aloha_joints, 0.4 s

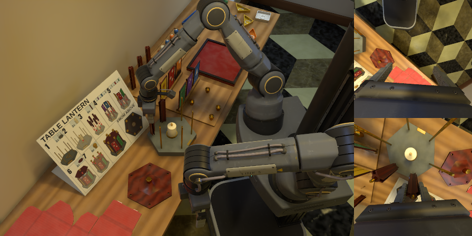R joints -2 37 -7 94 -21 50 22, 500 -241 955, -1 0 -100, 20 98 0, 31. L joints -10 15 -2 96 -20 73 15, 435 222 1124, 0 0 -100, 0 100 0, 110. Torso joints 575. Base. Camera 556 573 1987, -12 -60 -79, -98 20 0
[-0.175, 0.256, -0.031, 1.681, -0.354, 1.275, 0.262, 1.00, -0.043, 0.652, -0.122, 1.642, -0.365, 0.870, 0.389, 0.28, 0.575, 0.000, 0.000, 0.000]

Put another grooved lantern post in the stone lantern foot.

[-0.175, 0.258, -0.031, 1.680, -0.354, 1.276, 0.262, 1.00, -0.035, 0.674, -0.126, 1.648, -0.369, 0.839, 0.391, 0.01, 0.575, 0.000, 0.000, 0.001]
